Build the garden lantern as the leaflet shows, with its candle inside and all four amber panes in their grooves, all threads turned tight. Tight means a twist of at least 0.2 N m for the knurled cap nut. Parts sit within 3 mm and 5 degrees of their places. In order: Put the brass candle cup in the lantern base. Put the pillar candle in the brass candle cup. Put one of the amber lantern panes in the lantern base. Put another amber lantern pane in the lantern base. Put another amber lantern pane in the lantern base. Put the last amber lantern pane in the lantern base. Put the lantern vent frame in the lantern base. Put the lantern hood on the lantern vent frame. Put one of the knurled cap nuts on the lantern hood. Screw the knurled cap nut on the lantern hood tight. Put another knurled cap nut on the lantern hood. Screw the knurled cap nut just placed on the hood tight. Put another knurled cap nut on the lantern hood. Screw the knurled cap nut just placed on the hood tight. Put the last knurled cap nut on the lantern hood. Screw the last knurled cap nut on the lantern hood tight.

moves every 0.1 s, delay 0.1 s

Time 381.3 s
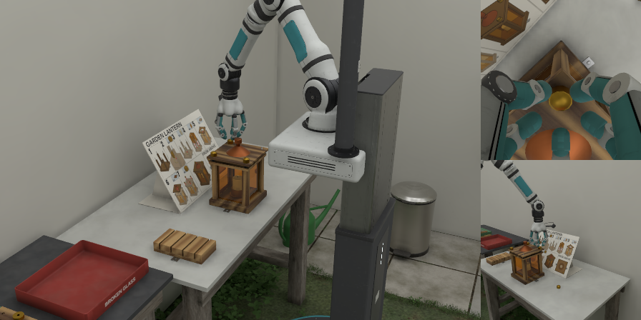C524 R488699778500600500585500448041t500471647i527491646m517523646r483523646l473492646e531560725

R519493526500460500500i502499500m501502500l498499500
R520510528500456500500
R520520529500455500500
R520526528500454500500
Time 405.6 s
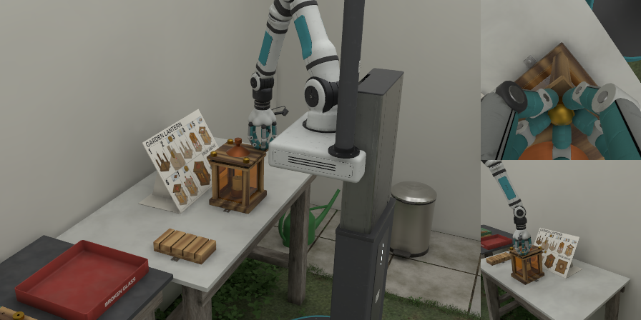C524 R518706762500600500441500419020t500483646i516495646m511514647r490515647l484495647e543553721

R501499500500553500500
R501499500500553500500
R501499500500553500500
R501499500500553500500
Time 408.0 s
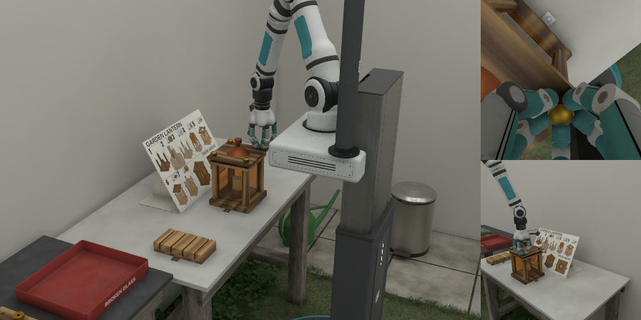C524 R518706762500600500578500437019t500482647i516495646m511514647r490514647l484494647e543554721

hold
R501499500501500500500
hold
R501498500500500500500
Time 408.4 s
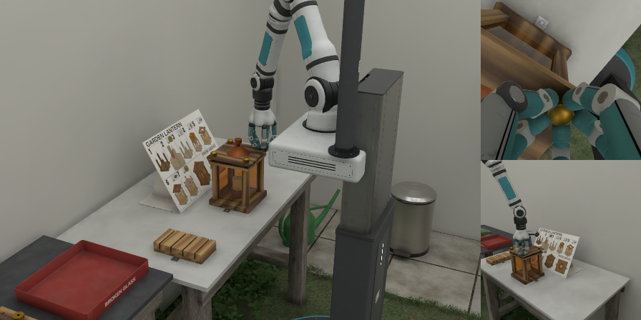C524 R518706762500600500569500428019t500483647i516495646m511514647r490514647l484494647e543554721

hold
Rt500510495i489505493m493489493r506487492l513504493
Rt500504498i495502497m497495497r503494497l505502497
R501499500500499500500t500499500i501500500m501500500r500501500l499500500
R501499500500498500500
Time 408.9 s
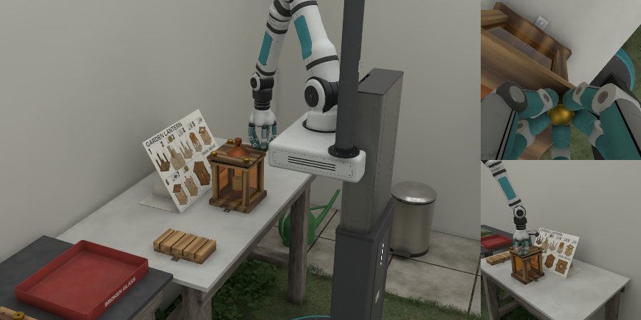C524 R518706762500600500569500428020t500482647i516495646m511514647r490514647l484494647e543553721

R501499500500497500500t500499500i501500500m501500500r499500500
R501499499500481500500t500499500m500500499r500500499l500500499
R501499499500461500500t500498499i502499499m501502499r499501499l498499499
R501499499500450500500t500496499i504498499m502504499r497504499l495499499
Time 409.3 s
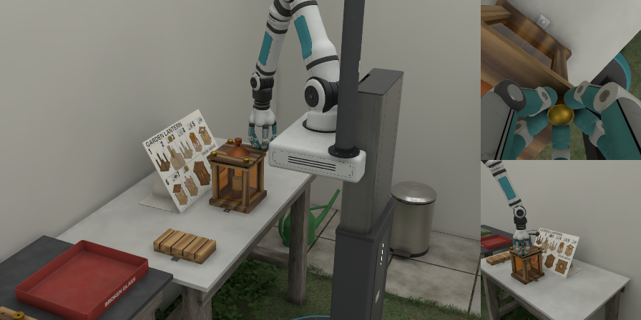C524 R518706762500600500578500437023t500481647i518495647m512516647r488516647l482493647e543553721

R501499500500447500500t500497500i505498500r498504500l495499500
R501500500500447500500m501502500r498502500l497500500
R501500500500447500500i502499500
R501499499500447500500
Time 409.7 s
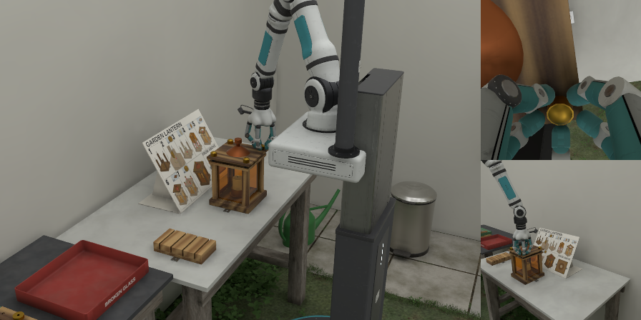C524 R518706762500600500600500509031t500477647i522493646m514519646r486519647l477492646e542553721

R501499499500447500500i499500500
R501499500500447500500
R501500500500447500500i500500501
R501500500500448500500
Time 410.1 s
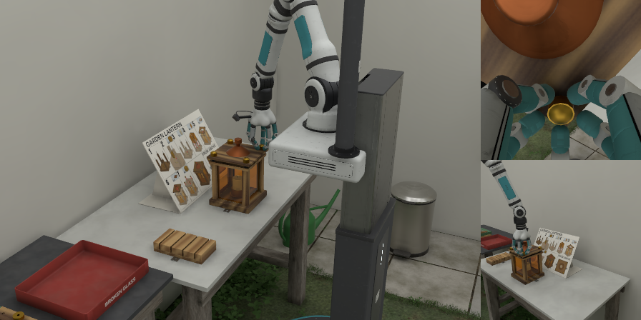C524 R518706762500600500563500578031t500477647i522493646m514519646r486519647l477493646e542553721

R501499500500448500500
R501499500500447500500
R501499499499447500500
R501499499499447500500
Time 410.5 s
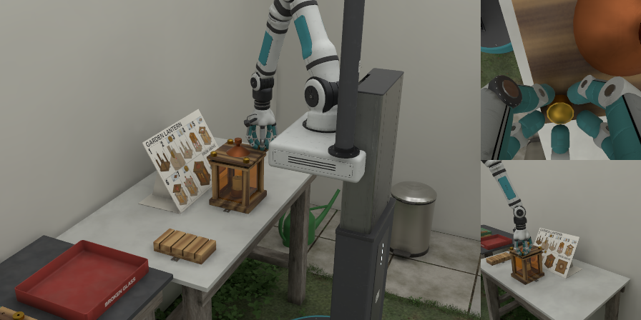C524 R518706762500600501489499599031t500477647i523493647m514519646r486519647l477493646e543553721

R501499500500447500500
R501500500500447500500
R500500500500447500500
R500499500500447500500
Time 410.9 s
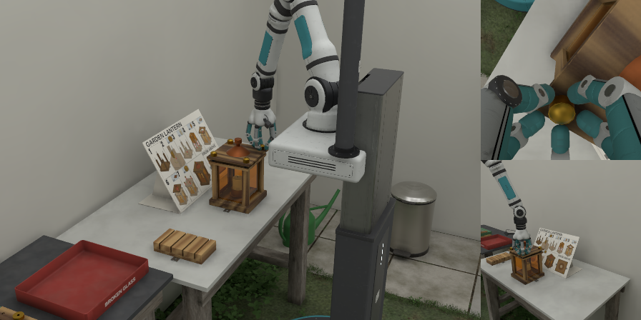C524 R518706762500600500422500562031t500477647i523493647m514519646r486519647l477493646e543553721

R501499499500447500500
R501499499500447500500
R501500499500447500500
R501500500500447500500
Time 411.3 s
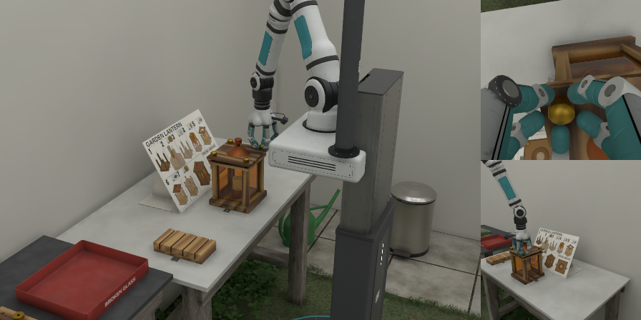C524 R518706762500600500401500487031t500477647i523493647m514519646r486519647l477493646e543553721

R501499500500447501500
R501499500500447501500
R501499499501448500500
R501499499501447500500
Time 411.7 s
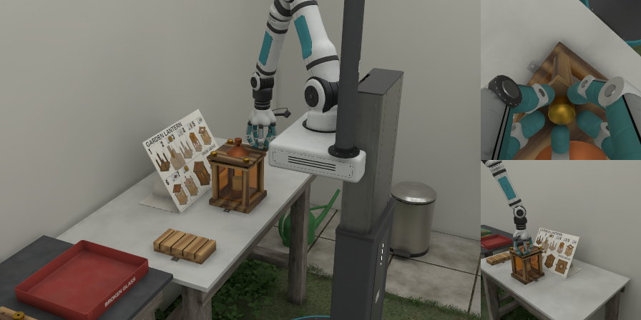C524 R518706762500600500440499420031t500477647i523493647m514519646r486519647l477493646e543553721

R501499500500447500500
R501500500500447500500
R501500500500457500500
R501499499500478500500
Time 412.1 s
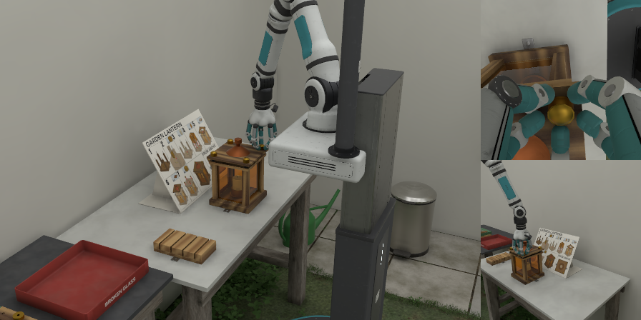C524 R518706762500600500514500401031t500477647i523493647m514519646r486519647l477493646e543553721

hold
hold
hold
Rt500504500i496501500m499498500r502498500l502501500
R501500500500505500500t500505500i495502500m497495500r504495500l506502500
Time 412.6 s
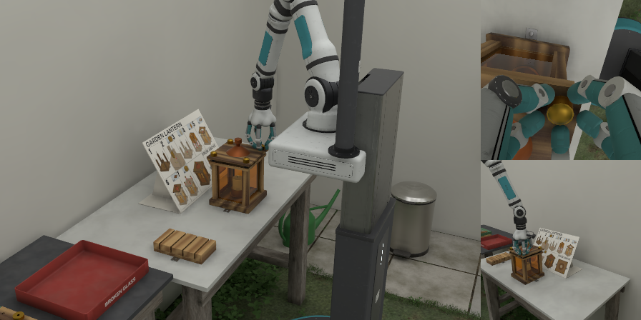C524 R518706762500600500533500406030t500477647i523493647m514519646r486519647l477493646e543553721

R501500500500523500500t500505500i494502500m495493500r506492500l509503500
R500499500500542500500t500505500i494502499m497497500r503496500l505501500
R500499500500551500500t500502499i494502499r501500499l500500499
R501500500500553500500t500504498i495502497m496496497r503495497l505501497
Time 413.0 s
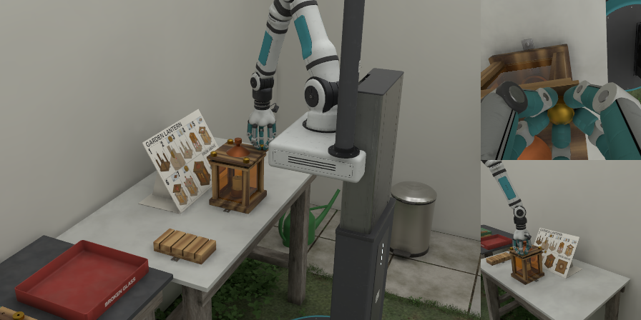C524 R518706762500600500491500400021t500482648i518494647m512515647r490515648l482494648e543553721

R501500500500554500500t500508496i489503494m492491494r506489494l511503494
R500499500500553500500t500511493i485505490m489487490r510484490l516505491
R500499500500553500500t500511494i486505491l515505492
R501499500500553500500m489488491
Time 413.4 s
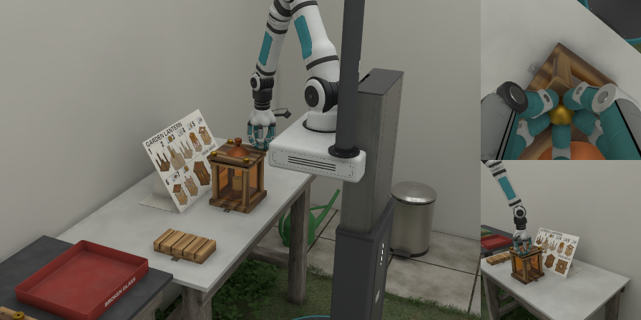C524 R518706762500600500423500437019t500483646i516495646m512514646r490514647l484494646e543554721

R501499500500553500500i486504492m489489492r509486491l513506493
R501499500500553500500
R501499500500553500500
R500499500500553500500
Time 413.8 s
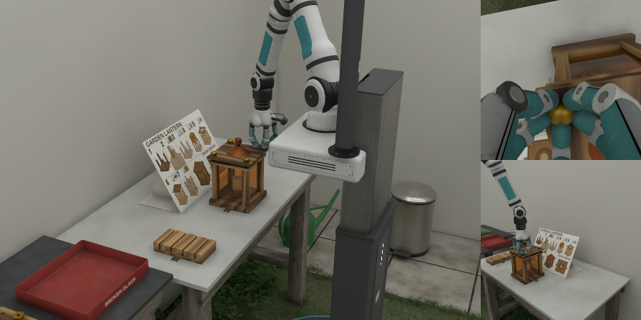C524 R518706762500600500401500511019t500483646i516495646m512513646r490514647l484494646e542554721

R500499500500553500500
R501499500500553500500
R501499500500554500500
R501499500500554500500
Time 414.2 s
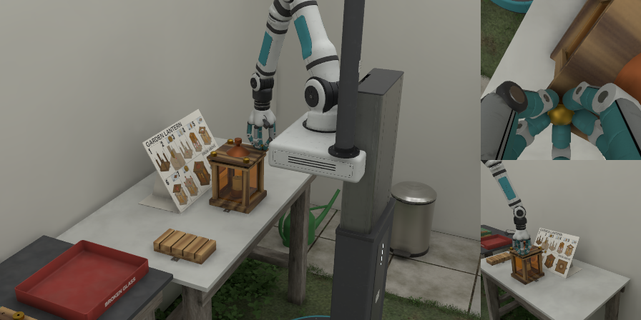C524 R518706762500600500438500579019t500483646i516495646m512513646r490514647l484494646e542554721

R501499500500553500500m488490492r508486491l513507493
R501499500500553500500
R501499500500553501500
R501499500500553501500
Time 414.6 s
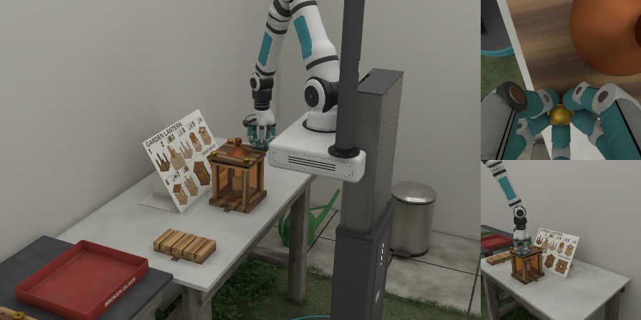C524 R518706762500600500513500599019t500483646i516495646m511514646r490514647l483494646e542554721

R501499500500553500500
R501499500500553500500
R501499500500553500500
R501499500500553500500l513508492
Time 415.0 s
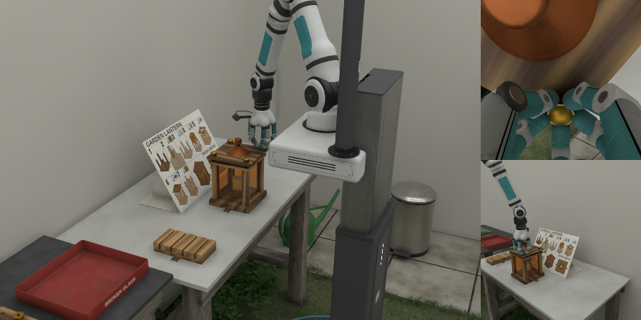C524 R518706762500600500580500560019t500483646i516495646m511514646r490514647l483494646e542554721

R501499500500553500500
R501499500500553500500
R501499500500553500500
R501499500501553500500
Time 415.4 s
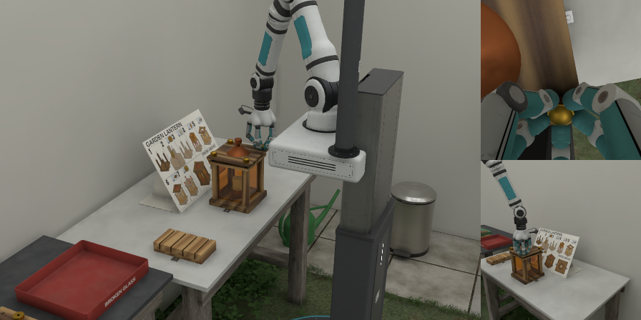C524 R518706762500600499599500485019t500483646i516495646m511514646r490514647l483495646e542554722

R501499500501553500500
R501499499500540500500
R501499500500518500500i487503493m487489491l513508492
R501499500500504500500t500508495i489502494m489491492r507487492l511508493
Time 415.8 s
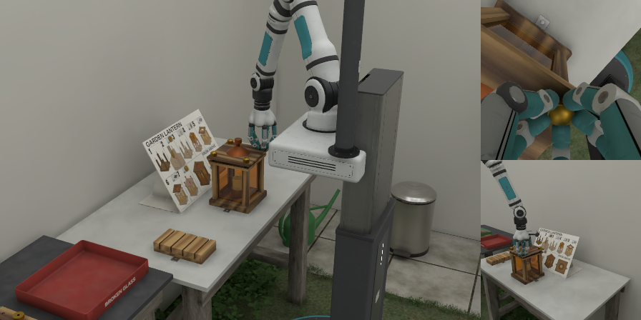C524 R518706762500600500569500428019t500483646i516495646m511514646r490514647l483495646e542554722

Rt500506497i492501496m490493494r506489494l509507495
Rm491493495l508506495
Rt500503499i496501499m496497498r503495498l504503498
R501499499500499500500t500501500i500501500m500499500r501500500l501500500
R501499499500498500500t500500499i501500500m500500499r500500499l500500499
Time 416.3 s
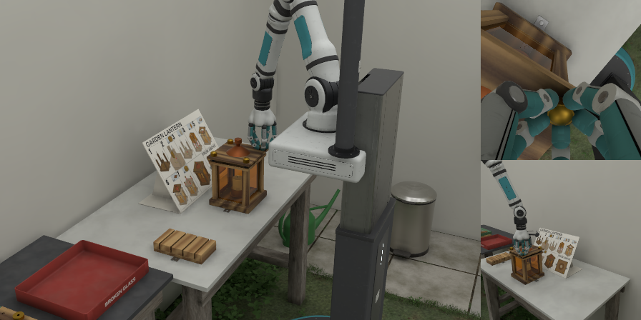C524 R518706762500600500569500428020t500483647i517495647m511515647r489515647l483495647e542554722

R501499499500498500500t500500499m500500499r500500499l499500499
R501500500500485500500t500499499m500501499r499500499
R501499500500464500500t500499500i501499499m500501500r499501500l498500500
R501499499501451500500t500495500i505498499m503504500r497505500l495499500
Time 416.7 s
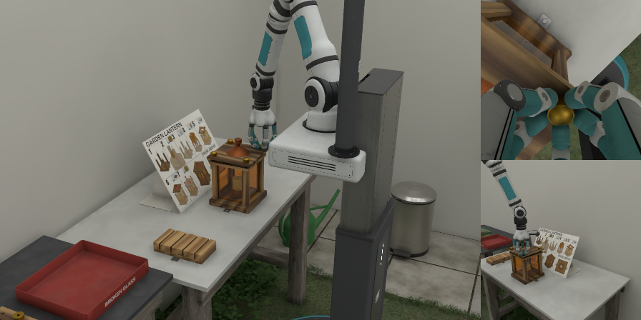C524 R518706762500600500581500441023t500481646i518495647m512515646r488516647l481493646e542554722

R501499499500448501500i506497499m502504500
R501499500500447500500i504498500l497499500
R501499501500447500500i502499501r499501500
R501500500500447500500
